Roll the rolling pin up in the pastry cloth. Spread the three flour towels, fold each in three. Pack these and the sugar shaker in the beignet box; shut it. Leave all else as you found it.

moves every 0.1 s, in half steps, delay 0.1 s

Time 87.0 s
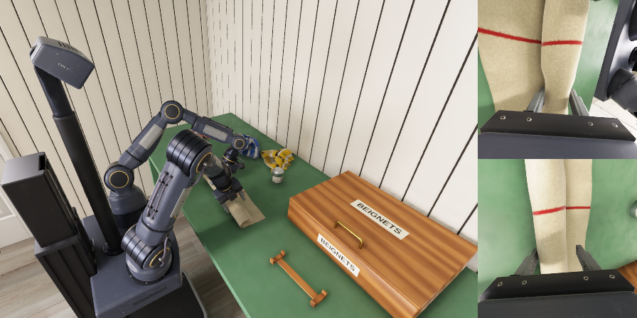C534 R494696454532593519579463549074e466587387 L470695489452583470430444456046e427612505

hold
hold
R497500500499502498495
R496502498
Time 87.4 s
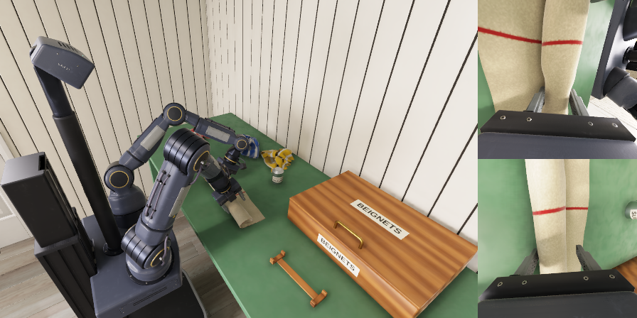C534 R494696454534592522578460549074e465586387 L470695488450581469431441457046e428613505

R495502496500500500500 L497498500
hold
hold
R497498500500500500495
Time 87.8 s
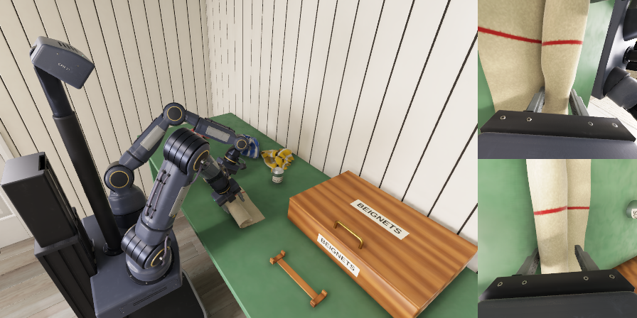C534 R494696454534592521578460548069e465586387 L470695489450581469431442457046e428613505

hold
R499498498500500500495
hold
R499498498502500499495
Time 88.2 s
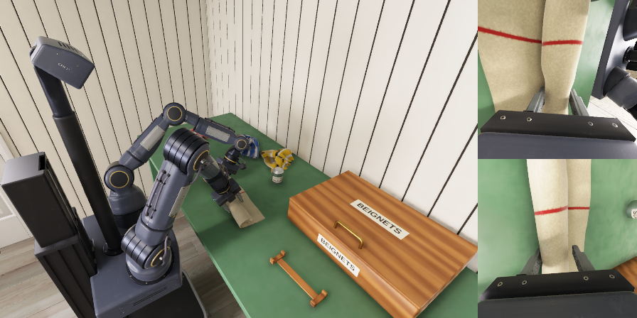C534 R494696453534592521578460548059e465586387 L470695489450581469431442457046e428613505

hold
R498500501500500500495
hold
R499498498500500500495
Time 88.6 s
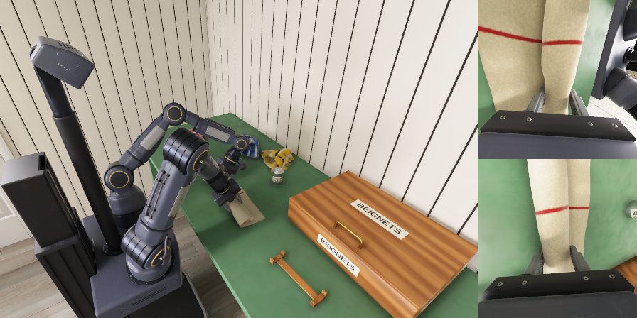C534 R493696454534591521578460548049e465586387 L470695489451581469431442457046e428613505

R499498498 L499498498498502501500
R499498498500500500495
hold
R500500500500500500495
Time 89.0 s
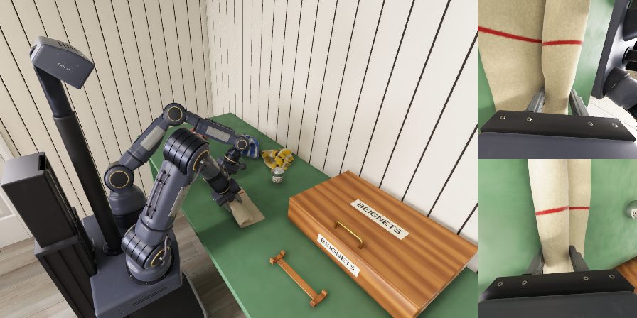C534 R493696453534592521578460549046e465586387 L470695489450581469431441457046e429613505

hold
hold
R499498498
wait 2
L496496498
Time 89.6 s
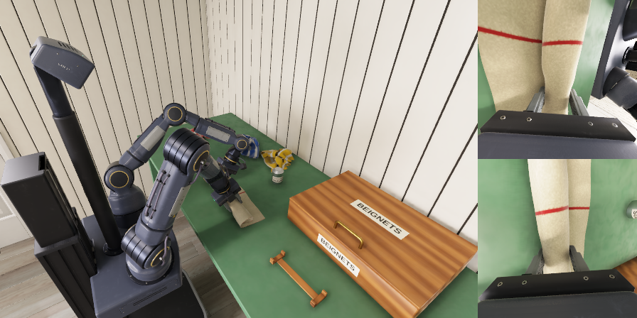C534 R494696453534592521578460549046e465586387 L470695489450581469431441457046e429613505

L496494498500500500528
L496494498
L496492498500502500534
L501488502503502493500
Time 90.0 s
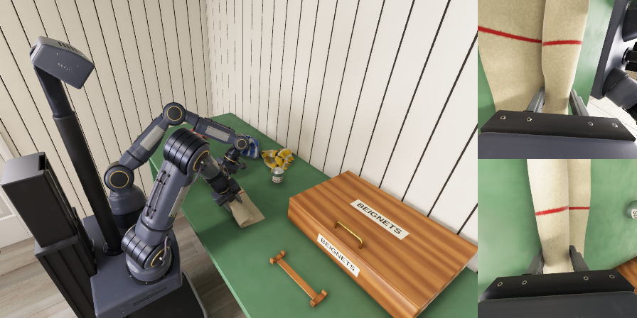C534 R493696453534592521578460549046e465586387 L470695488450581469432441457046e428612505

L508486504507502485531
R500500500493502510500 L508490504512500479500
R500500500485500523500 L504494502517500476504
R499500498482500530500 L504494502517500473500
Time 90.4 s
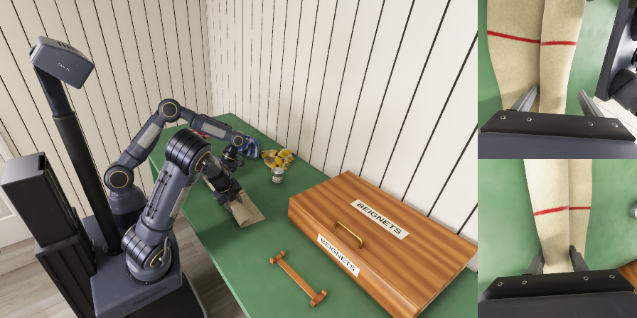C534 R494696454526595516581470551046e468588387 L471692489462590477424456453084e422606504

R497498500482500530500 L504492502517500473500
R497498500482500530500 L501494502517500473500
R497498500482500530504 L498498501517500473500
R497498500481498528500 L499498498516500471500
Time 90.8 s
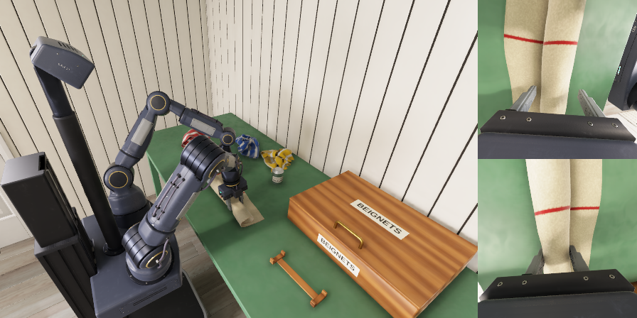C534 R494696454506600504585492552046e475592388 L472692490479597487418476449084e416599502

R499496498483498527500 L499498498517500473500
R497496500482500530500 L499500498517500473500
R497498500482500530500 L500502500517500473500
R499498498482498530500 L500504503517500473500
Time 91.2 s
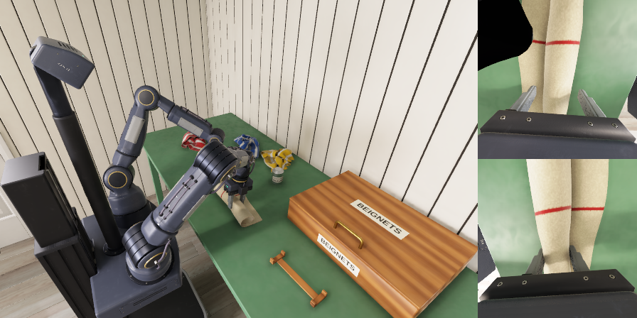C534 R493696454484598490584518552046e482599393 L472692490500600500415500447084e407592498

R499494498483498527500 L501504502517500473494
R500494500481500528500 L503506500517500473500
R500496500481500528500 L504510502517500473500
R499498498482500530500 L505512504517500473500
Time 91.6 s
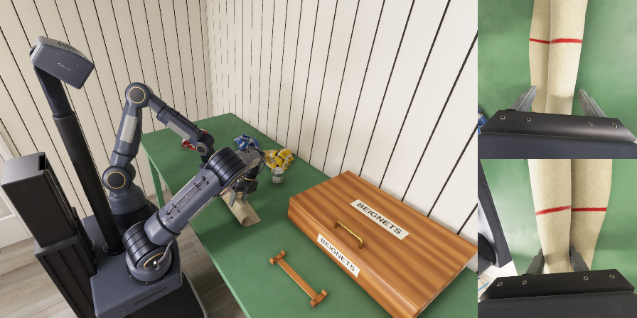C534 R494695454464590477577543548046e488607400 L472694490520597513417524449083e401587494

R499496498484500529500 L504510502516500474497
R499496498490500517500 L502506499510500483500
hold
hold
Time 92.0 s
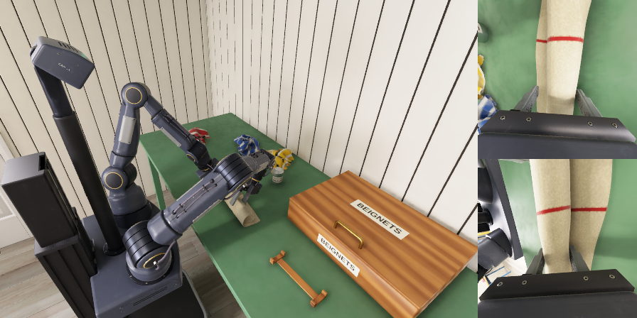C534 R494695454450581469569559542046e493617406 L473696491535591521422541452075e400585488

L498498501
hold
L497498500500500500495
hold
L496500498
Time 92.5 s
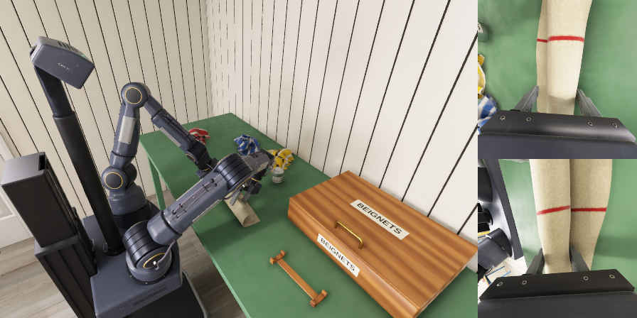C534 R494695454450581469569559542046e493616406 L473696491535591521422541452075e400585487

hold
L495500496500500500495
hold
L499500498500500500495
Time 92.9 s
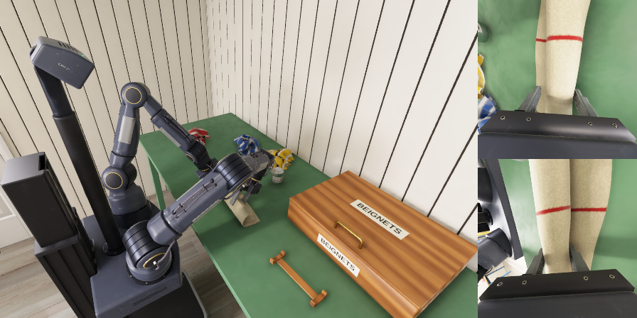C534 R494695454450581469569559543046e493616406 L473696491535591521422541452065e400585487

hold
L500498500500500500495
L499498498
L499498498500500500495
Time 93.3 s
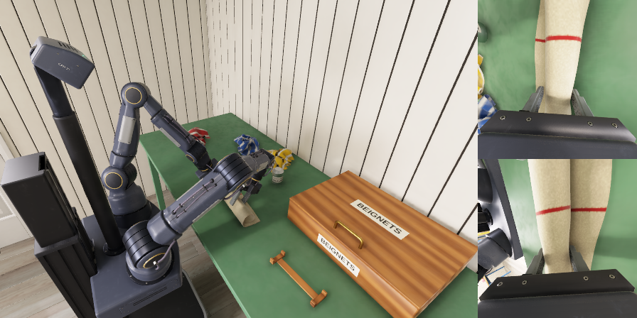C534 R494695454450581469569559543046e493616406 L473696491534591521422540452055e400585487

hold
L497500500500500500495
hold
R497498500501498502500 L497498500502500499495
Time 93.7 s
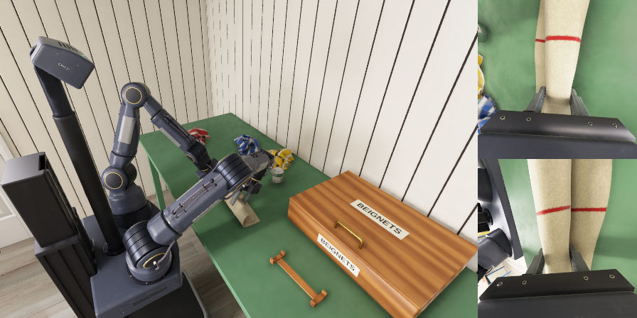C534 R494695454450581469569559542046e493616406 L473696490534592521422540452046e400585487

hold
L499498498500500500495
hold
hold
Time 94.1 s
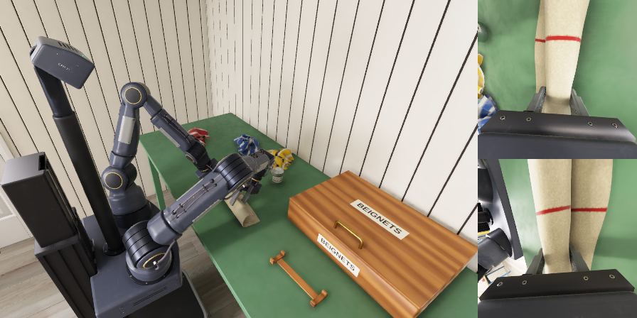C534 R494695454450581469569559543046e493617407 L473696490534591522423541452045e400585487

R499496498
R499494498500500500528
R496492498
R497492500502500499534
R501490502505498494500
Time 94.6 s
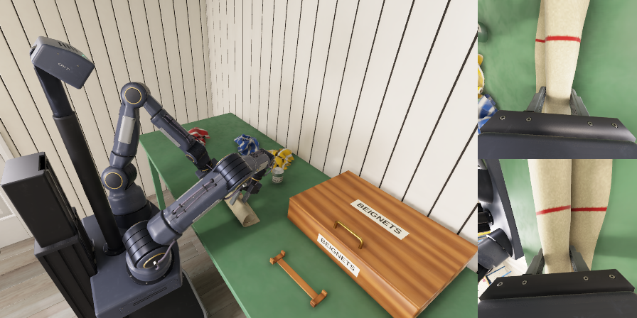C534 R494695454450581469569559542046e493616406 L473696490534591521423541451045e400585487

R508488504508498487531 L500500500500500503500
R507490503513500481500 L501498502494500512500
R505492504517500476504 L500498500486500522500
R504492502517500473500 L497498500482500526500
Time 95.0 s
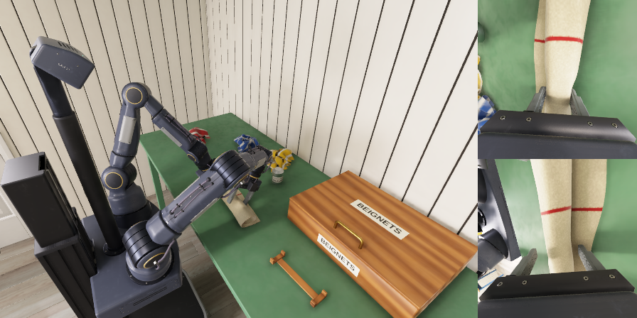C534 R495693454460588475575547547084e489609402 L473696491528594519420534451045e401587491

R504494502517500473500 L497498500481500528500
R500496500517500473500e480464465 L499498498481500531500
R499498498517500473500 L499498498479500530500
R499498498517500473500 L499498498481500528500
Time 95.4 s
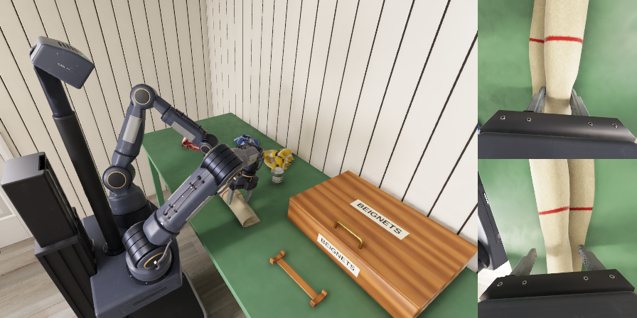C534 R496692455476596486581528551084e485603396 L473696491510599507416512448045e405590496

R497498500517500473500 L499496498483500527500
R500500500517500473500 L499496498481500528500
R502502499516500471497 L499498498481500528500
R502504499516500471500 L499498498481502528500
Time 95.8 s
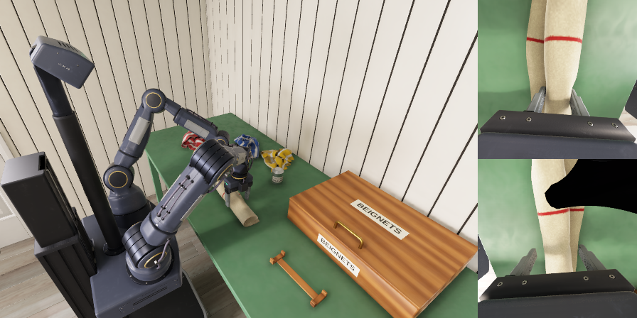C534 R496692455500600500585500553084e477594389 L473696491485598490417482448045e416599502

R500504500517500473500 L499496498482502530500
R503506500517500473494 L497494500484500529500
R505510504517500473500 L497496500482500530500
R505512504517500473496 L498496501481500528500
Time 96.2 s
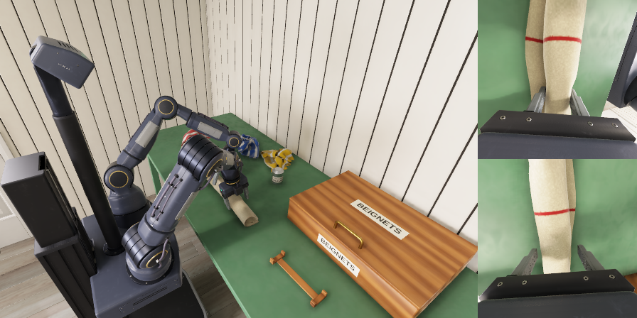C534 R496693455518598511583479552078e472590387 L473695490466592479422461451045e423606504

R504512502516500474500 L500496500483500527500
R501504502511500485500 L499496498490500517500
L497498500496500505500
hold
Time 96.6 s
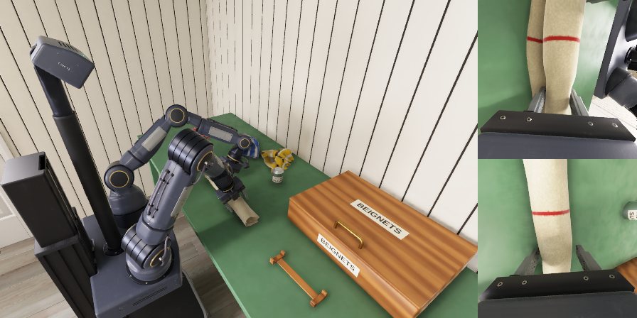C534 R497696456534592522577460549074e467587388 L473695491450581469431441457045e431615505

hold
R489496508498500501504 L499498498
R480490517497500502508
R477488519498500504500
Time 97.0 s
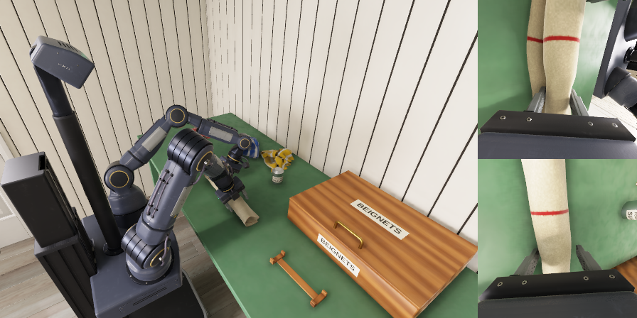C534 R497695457534592522578460549074e467587389 L473695491450581469431441457045e431615505

R478488521498500504500
R477494526498500504500
R477500534498500504496
R476504539498500504500
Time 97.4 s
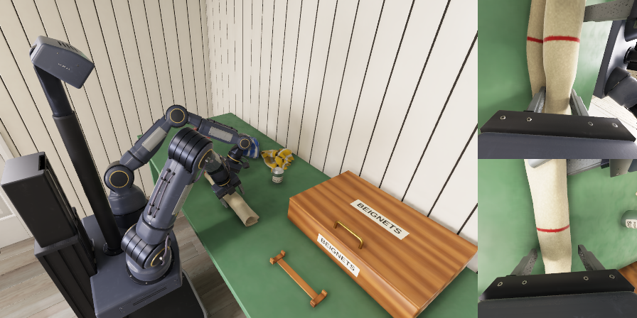C534 R492693462531593520579463549082e467588391 L473695491450581469431441457045e431615505

R479504535497500502492
R488504521498500501500
R497508507498500501493
R503508500
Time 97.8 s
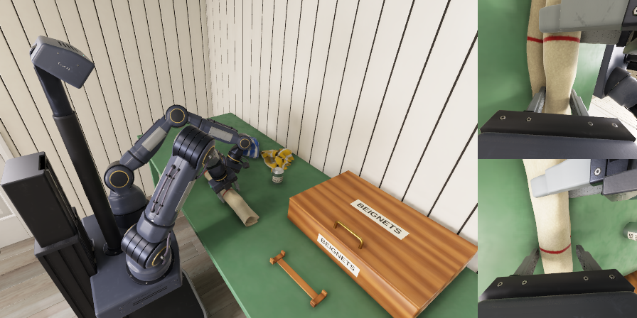C534 R488695469529594518580466550074e467590398 L473695491450581469431441457045e431615505

R503508500500500500492
R500506500
R499502498500500500492
R498500497
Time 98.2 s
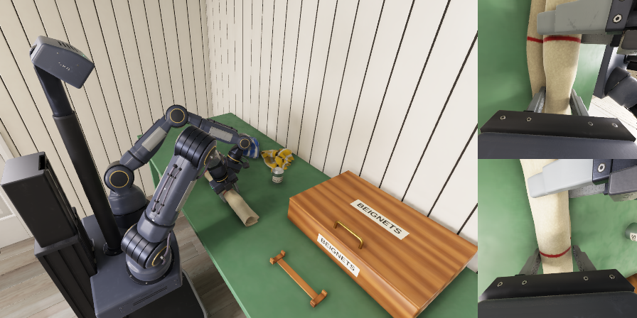C534 R489697469529594517580466550062e468590399 L473695491450581469431441457045e431615505

R498498497
hold
hold
R497500500502500499492
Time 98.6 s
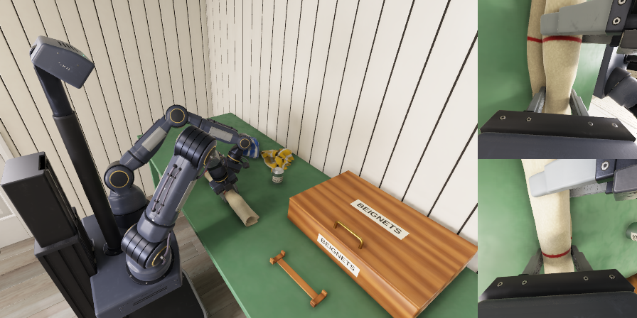C534 R489697469529594517580466550054e468590399 L473695491450581469431441457045e431615505

hold
R500498500500500500492
hold
R500498500500500500492
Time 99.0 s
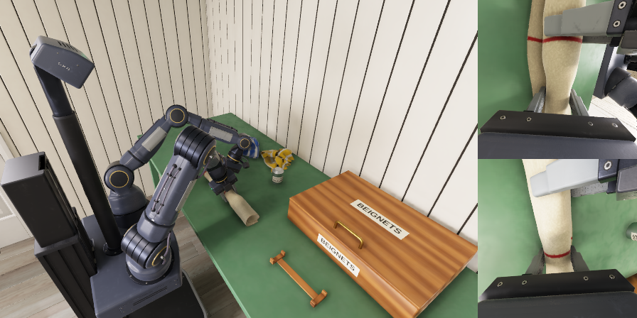C534 R489697469529594518580466550046e468590399 L473695491450581469431442457045e431615505

hold
hold
L498494497
L496494498498502501529
L495492496
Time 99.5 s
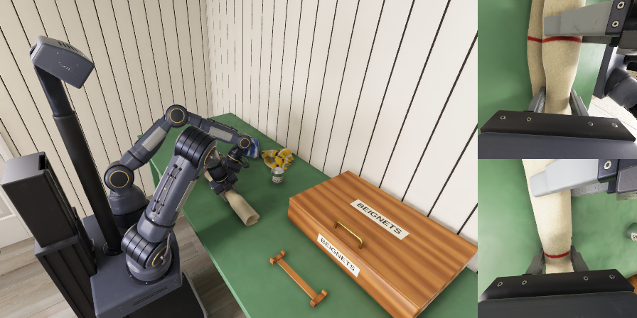C534 R489697469529594517580467550046e468590399 L473695491450581469432442456045e431615505

L496490495499502498535
L503482500505502489500
L511474505510502480500
L514466509514502478500
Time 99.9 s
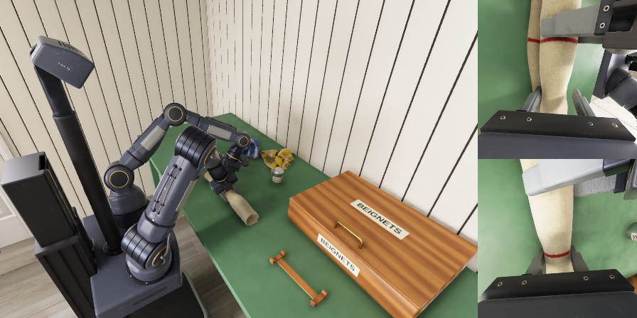C534 R489697469529594517580467550046e468590399 L474692491454584472429446455068e429613505

L513462508512502479500
L513458508510500480500
L510456510512496482500
L493464525512486489500
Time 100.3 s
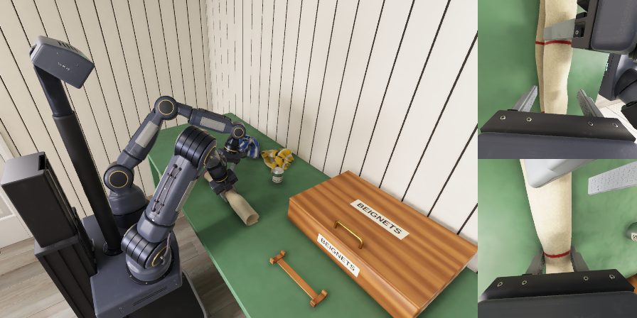C534 R489697469529594517580467550046e468590400 L477684493468593480421462451080e422605503

L472474540511474495497
L462478550508466497500
L459478549506466498500
L461478548509466499500
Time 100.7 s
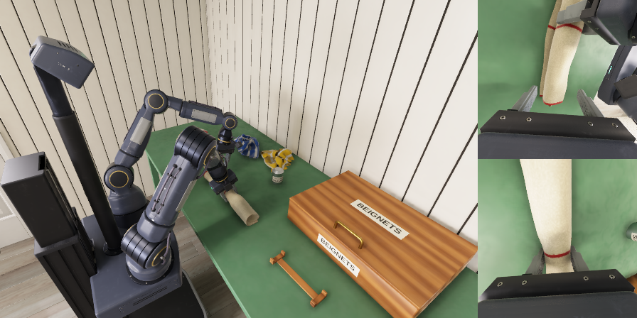C534 R489697469529594517580467550046e468590400 L471678502476595481432470434080e413598503

L462476550509466499495
L462476550509466499500
L460478551509466499500
L462478547509466499500
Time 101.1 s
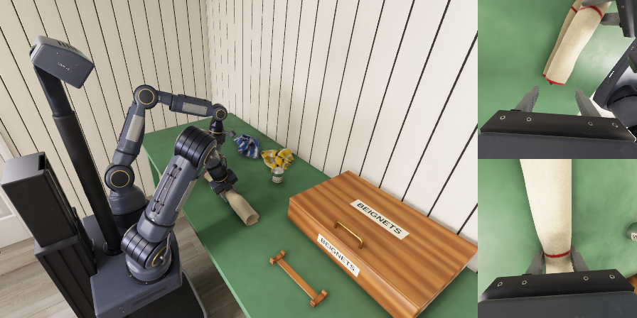C534 R489697469529594517580467550046e468590399 L463674513482597482451475417073e402593504

L462476550509466499497
L462476550509466499500
L461478548509466499500
L460478551509466499500
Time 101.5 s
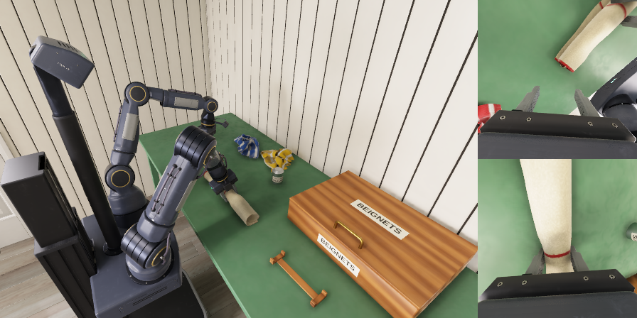C534 R489697469529594517580467550046e468590400 L455669524488598484474481405070e394590503

L462476550509466499497
L460476551509464499500
L462476547509466499500
L462476550509466499500
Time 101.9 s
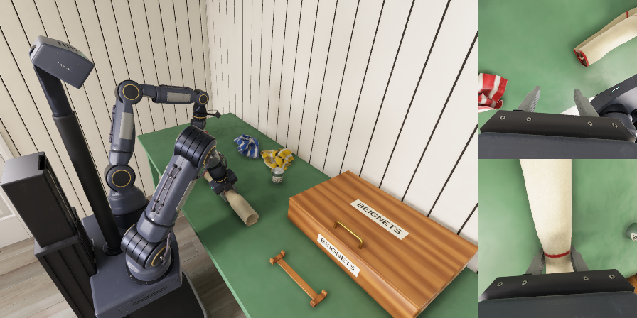C534 R489697469529594517580467550046e468590400 L447664535493599488499488401067e387588502

L460476551509466499496
L460476551509466499500
L460476551509466499500
L462478550508468497500
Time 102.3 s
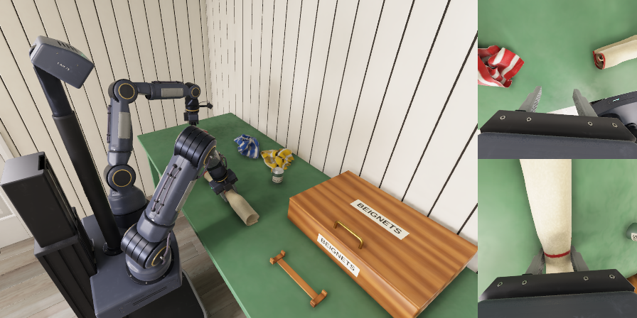C534 R489697469529594517580467550046e468590400 L438659547497600493524494403063e382586501

L460478551509466499497
L460476551509466499500
L464478546509470499500
L477486526506480498500
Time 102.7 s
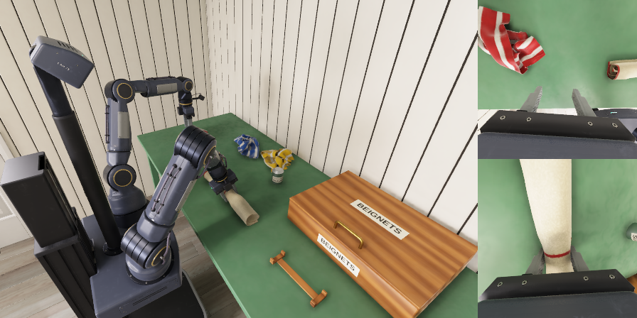C534 R489697469529594517580467550046e468590400 L430655558500600498547498412060e379586501

hold
hold
L500498497
R499496498501500502500
